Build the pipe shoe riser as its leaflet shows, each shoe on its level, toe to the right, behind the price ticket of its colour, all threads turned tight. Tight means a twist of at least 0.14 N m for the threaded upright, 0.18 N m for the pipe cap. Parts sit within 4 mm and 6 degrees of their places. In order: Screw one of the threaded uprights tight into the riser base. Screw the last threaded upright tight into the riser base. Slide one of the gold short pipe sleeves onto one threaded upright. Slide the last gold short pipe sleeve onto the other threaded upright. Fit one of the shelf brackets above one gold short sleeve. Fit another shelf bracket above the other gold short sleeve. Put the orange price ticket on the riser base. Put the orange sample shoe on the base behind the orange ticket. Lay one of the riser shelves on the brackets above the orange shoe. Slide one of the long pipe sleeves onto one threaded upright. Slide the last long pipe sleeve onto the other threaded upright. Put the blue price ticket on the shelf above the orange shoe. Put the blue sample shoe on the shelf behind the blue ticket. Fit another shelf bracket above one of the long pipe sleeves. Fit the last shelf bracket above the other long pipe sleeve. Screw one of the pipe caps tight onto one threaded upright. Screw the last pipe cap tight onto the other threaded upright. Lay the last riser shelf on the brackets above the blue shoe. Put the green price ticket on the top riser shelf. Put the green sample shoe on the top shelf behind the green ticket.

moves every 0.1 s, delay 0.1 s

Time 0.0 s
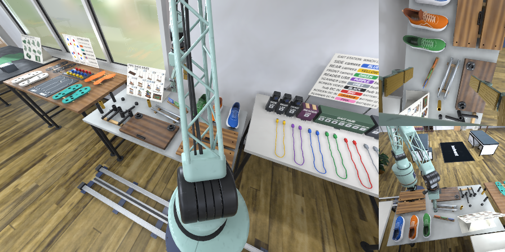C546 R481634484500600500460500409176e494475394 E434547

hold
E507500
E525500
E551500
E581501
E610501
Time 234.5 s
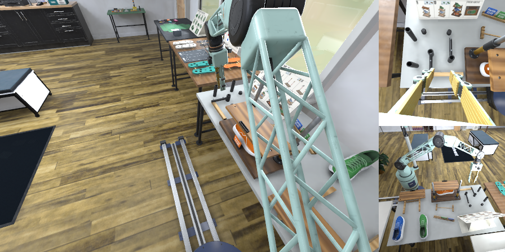C547 R552625467529596505521498402054e539510348 E537548

R492524554510482479500
R492523551511483479500
R492522548512485480500
R493519539511488483500
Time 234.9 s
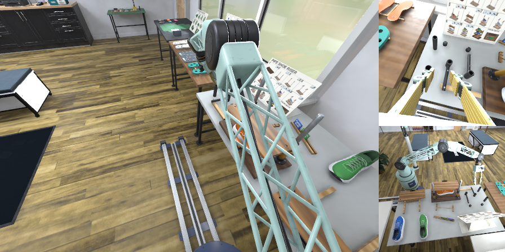C547 R549635488550584522544498410054e527529357 E537548

R495513529510490487500
R497509519508493491500
R498506512506495494500
hold
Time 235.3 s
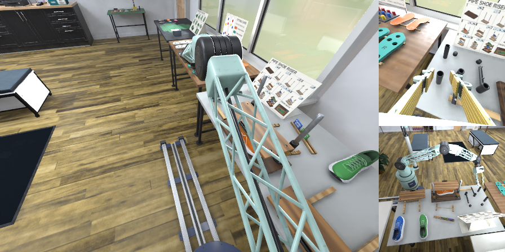C547 R547640499559573536553499415054e520539359 E537548

R499501502
hold
hold
hold
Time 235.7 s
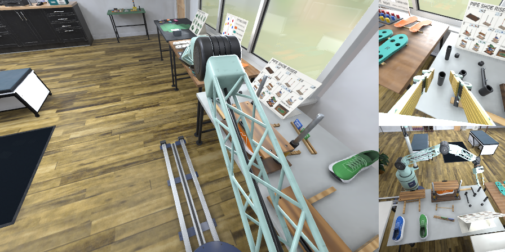C547 R547640500560571538554500416054e519539359 E537548

hold
hold
R504510501
R508520502
R510528504
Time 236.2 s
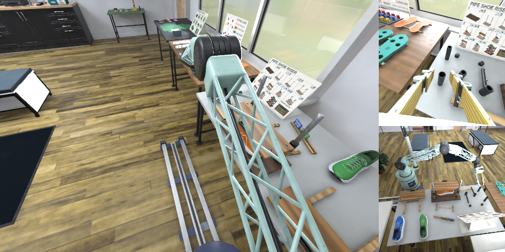C546 R547641500559571538554500416054e519539360 E537548

R509526505
R508525505
R508522504
R506515503
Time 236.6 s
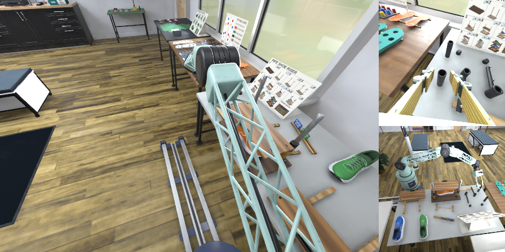C547 R551652502560571538554499416054e521547362 E537548

R504509502
R502503501
hold
hold
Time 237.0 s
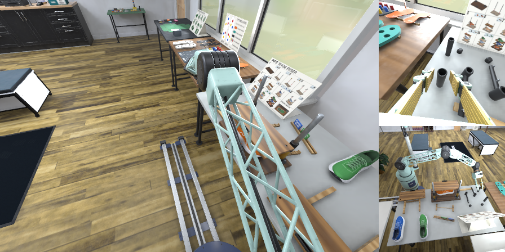C547 R553657502560571538554500416054e522550363 E537548

R500500500500500500460
R500500500500500500460
R500500500500500500460
R500500500500500500460
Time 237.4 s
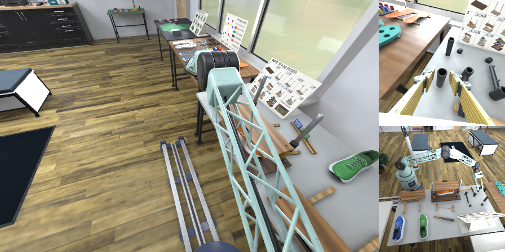C547 R553657503560571538554500416045e522550363 E537548

R500500500500500500461
hold
hold
hold
R500489500
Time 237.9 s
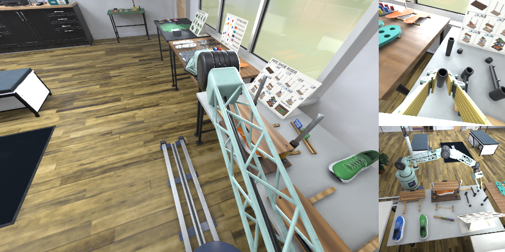C547 R553657503560571538554500416027e522550363 E537548

R500477498
R502465489
R505462477500502501500
R509463464499504501500
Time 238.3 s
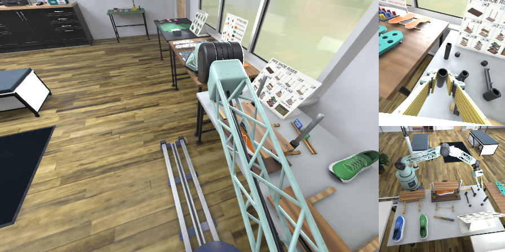C547 R554647500560570539555500416027e522543361 E537548

R511465456498505501500
R512468453498506501500
R512468452497506500500
R512467452497506500500
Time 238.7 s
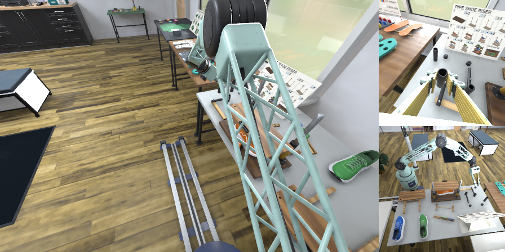C547 R558633482561570538551503414027e524517351 E537548

R512467452497507500500
R512467453497507500500
R513468453497507500500
R513467452498507500500
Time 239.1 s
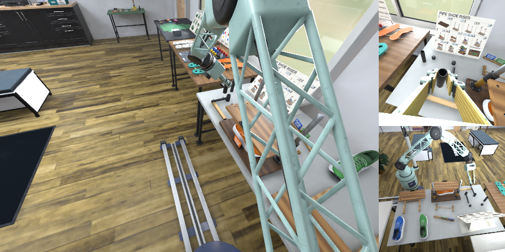C547 R563620462563570534546502411027e526497338 E537548

R514468453498507500500
R514468453497507500500
R516468454497508500500
R518467454498509500500
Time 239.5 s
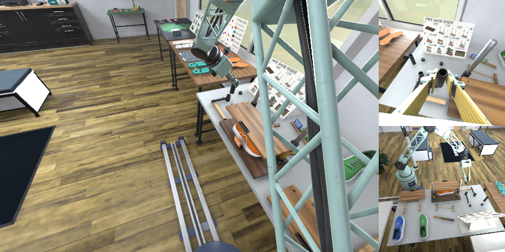C547 R569607442565570529540501408027e530480324 E537548

R520468455498509500500
R521468455498510500500
R522469456498511500500
R525468457498511499500
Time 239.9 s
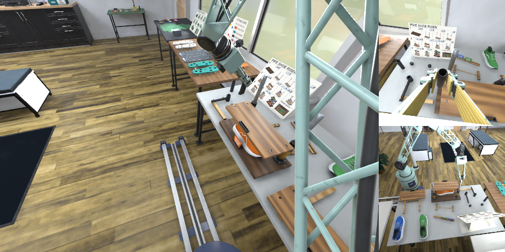C547 R577593423567571522530502405027e534467310 E537548

R527468458498512499500
R528469459498512500500
R530470461498513500500
R532471461498514499500
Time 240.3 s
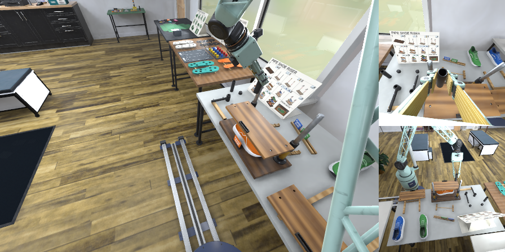C547 R588580405569571512516501401027e539457297 E537548

R533471462498514499500
R534471462498515499500
R535472462499516499500
R535475462499517499500
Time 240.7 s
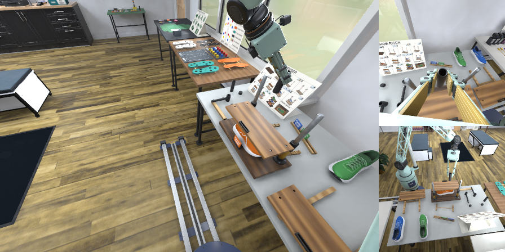C547 R602568389570572498497501400027e546452288 E537548

R535477459498518499500
R534480458498520499500
R532483457498521498500
R530489458498521498500
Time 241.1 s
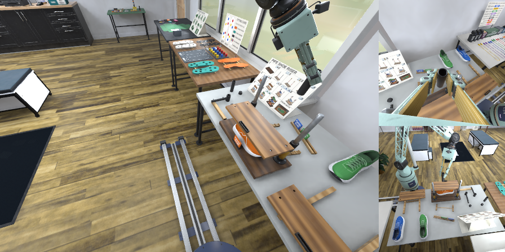C547 R617559372567572481472501404027e553448282 E537548

R527493460498521499500
R522498463498521499500
R518501467498519499500
R513503474498516499500
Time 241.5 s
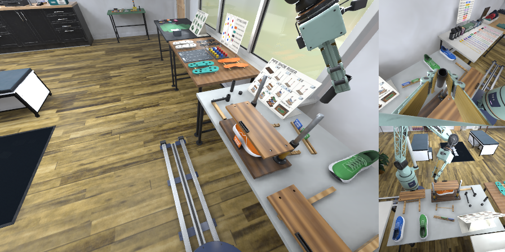C547 R627557355559572462446501416027e560448280 E537548

R509504481499512500500
R505503489499508500500
R503502493499505500500
hold
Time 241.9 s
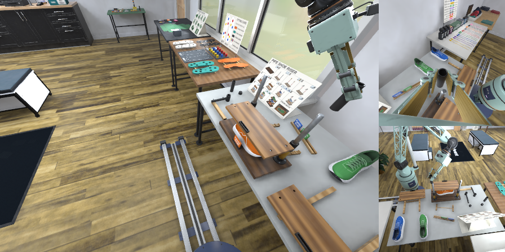C547 R631559348553571453434500425027e564449282 E537548

hold
hold
hold
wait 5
R491502499
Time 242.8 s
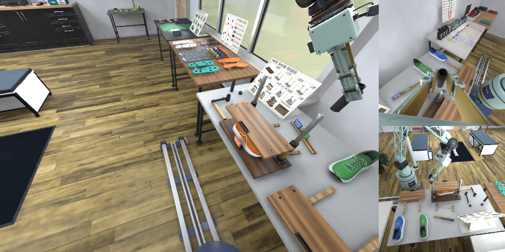C547 R631559348552571453433500426027e565449283 E537548

R482505499
R481507499
R487510499
R493511500
